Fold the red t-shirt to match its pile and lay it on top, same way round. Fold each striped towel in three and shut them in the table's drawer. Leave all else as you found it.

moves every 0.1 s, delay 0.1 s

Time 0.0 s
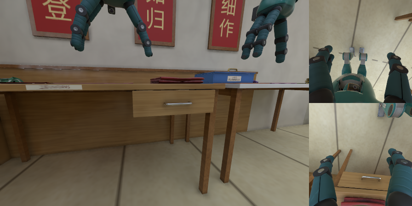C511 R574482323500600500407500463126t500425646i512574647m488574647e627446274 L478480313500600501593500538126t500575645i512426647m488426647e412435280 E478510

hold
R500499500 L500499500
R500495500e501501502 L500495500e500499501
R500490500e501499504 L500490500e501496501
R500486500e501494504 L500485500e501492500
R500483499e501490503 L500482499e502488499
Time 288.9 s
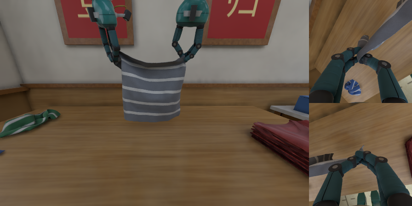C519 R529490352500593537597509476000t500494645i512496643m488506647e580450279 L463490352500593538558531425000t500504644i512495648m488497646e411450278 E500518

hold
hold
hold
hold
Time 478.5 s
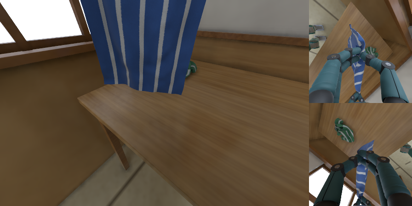C541 R526467322500595530500530405000t500496646i512504647m488504647e589437275 L474466323501595531502469595000t500507642i512493644m488491645e408428273 E500540

Lt500482490
R500499500
L500500500i500514493
hold
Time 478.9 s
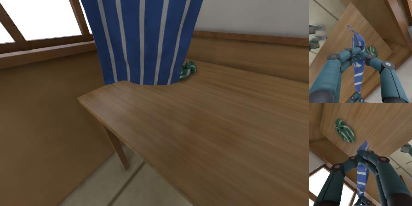C541 R526466323500595531499531405000t500496646i512504647m488504647e589436275 L474466323501595531502469595000t500507642i512493644m488491645e408428273 E500540

L500501501
R499500501 L500501502
hold
R500500501
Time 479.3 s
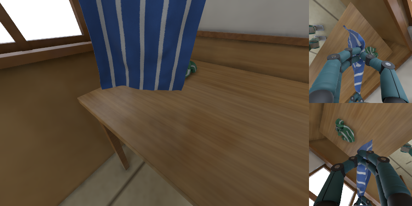C541 R526466323500595531499531405000t500496646i512504647m488504647e588436275 L474466323501595531502469595000t500507642i512493644m488491645e408428273 E500540

hold
hold
hold
hold
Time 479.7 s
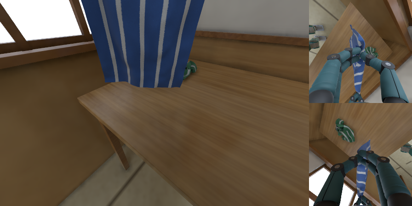C541 R526466323500595531499531405000t500496646i512504647m488504647e588436275 L474466323501595531502469595000t500507642i512493644m488491645e408428273 E500540

hold
E500492
E500469
E500441
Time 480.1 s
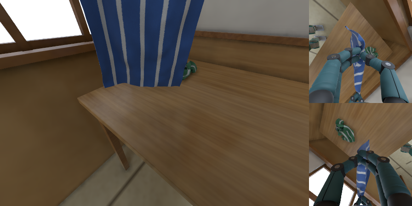C540 R526466323500595531499531405000t500496646i512504647m488504647e588436275 L474466323501595531502469595000t500507642i512493644m488491645e408428273 E500540

E500422
E500423
E500446
hold
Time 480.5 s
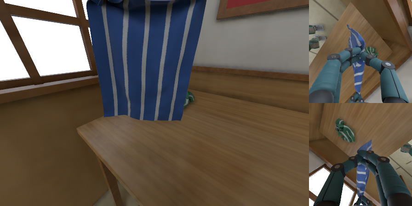C525 R526473321500595531499531405000t500496646i512504647m488504647e588443273 L474472322501595531502469595000t500507642i512493644m488491645e408435271 E500524

hold
hold
hold
hold
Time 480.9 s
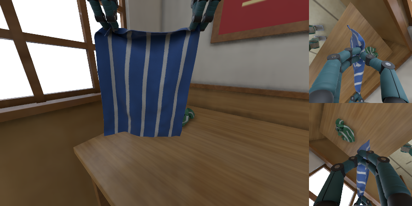C519 R526475321500595531499531405000t500496646i512504647m488504647e588445273 L474475321501595531502469595000t500507642i512493644m488491645e408437271 E500518

hold
hold
hold
hold
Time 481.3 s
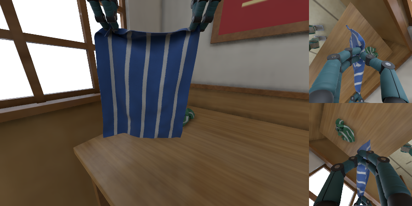C519 R526475321500595531499531405000t500496646i512504647m488504647e588445273 L474475321501595531502469595000t500507642i512493644m488491645e408437271 E500518

hold
hold
hold
hold
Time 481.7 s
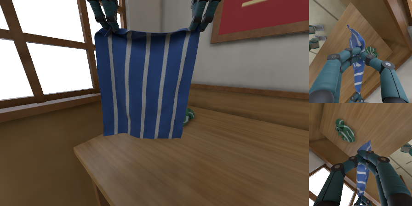C519 R526475321500595531499531405000t500496646i512504647m488504647e588445273 L474475321501595531502469595000t500507642i512493644m488491645e408437271 E500518

hold
hold
hold
hold
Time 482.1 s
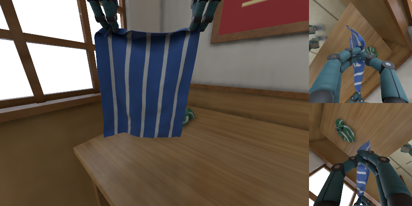C519 R526475321500595531499531405000t500496646i512504647m488504647e588445273 L474475321501595531502469595000t500507642i512493644m488491645e408437271 E500518

hold
hold
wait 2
B499499498
B498495494
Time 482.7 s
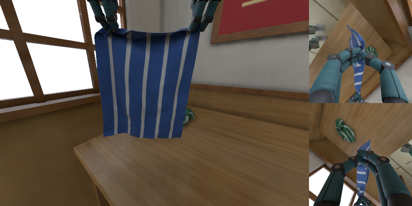C519 R526475321500595531499531405000t500496646i512504647m488504647e588445273 L474475321501595531502469595000t500507642i512493644m488491645e408437271 E500518

B496491488
B495486481
B493482476
B491478471
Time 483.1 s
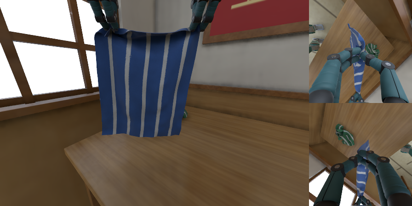C519 R526475321501595531500531405000t500496646i512504647m488504647e587445274 L474475321501595531502469595000t500507642i512493644m488491645e407437270 E500518

B489475466
B488471461
B486469458
B485466455
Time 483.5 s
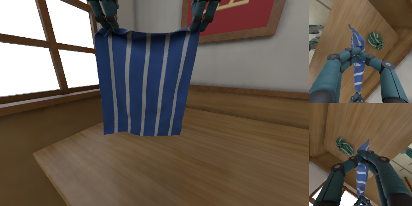C519 R526475321500595531500531405000t500496646i512504647m488503647e586445275 L474475321501595531502469595000t500507642i512493644m488491645e406437270 E500518

B485465452
B484464450
B483463449
B483463449
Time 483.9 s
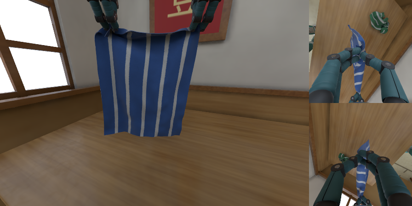C519 R526475321500595531500531405000t500496646i512504647m488503647e585445275 L474475321501595531502469595000t500507642i512493644m488491645e405437270 E500518

B484463450
B484463450
R499500500500501500500 B484464452
B485467455
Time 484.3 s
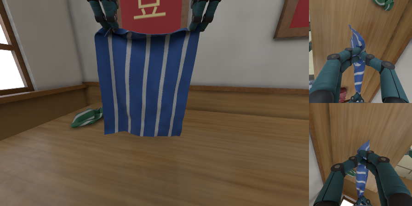C519 R526475321500595531499531405000t500496646i512504647m488503647e585445275 L474475321501595531502469595000t500507642i512493644m488491645e405437270 E500518

B487469458
B488472461
B489475465
B490478470
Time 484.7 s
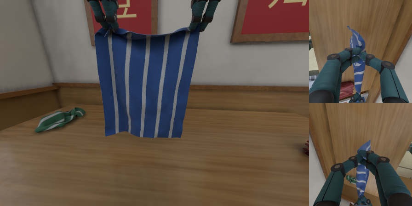C519 R526475321500595531499531405000t500496646i512504647m488503647e586445275 L474475321501595531502469595000t500507642i512493644m488491645e406437270 E500518

B492481475
B494485481
B496490487
B498495492
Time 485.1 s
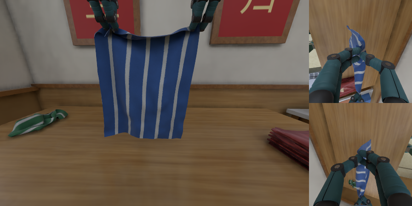C519 R526475321500595531499531405000t500496646i512504647m488503647e587445274 L474475321501595531502469595000t500507642i512493644m488491645e407437271 E500518

hold
hold
hold
hold
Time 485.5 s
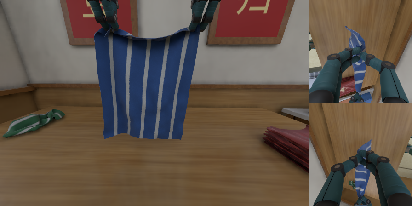C519 R526475321500595531499531405000t500496646i512504647m488503647e588445273 L474475321501595531502469595000t500507642i512493644m488491645e409437271 E500518

hold
hold
hold
hold
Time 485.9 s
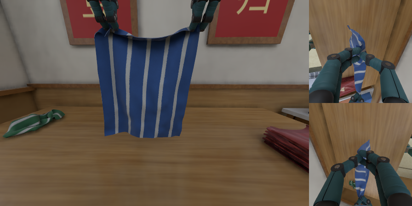C519 R526475321500595531499531405000t500496646i512504647m488503647e588445273 L474475321501595531502469595000t500507642i512493644m488491645e408437271 E500518

hold
hold
hold
hold
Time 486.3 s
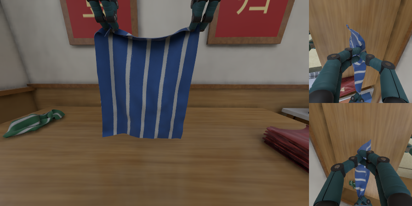C519 R526475321500595531499531405000t500496646i512504647m488503647e588445273 L474475321501595531502469595000t500507642i512493644m488491645e408437271 E500518

hold
hold
hold
hold
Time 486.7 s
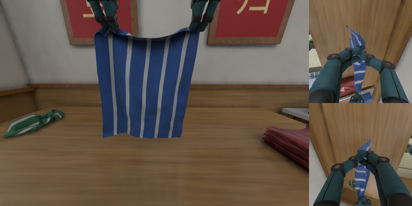C519 R526475321500595531499531405000t500496646i512504647m488503647e588445273 L474475321501595531502469595000t500507642i512493644m488491645e408437271 E500518

hold
hold
hold
hold
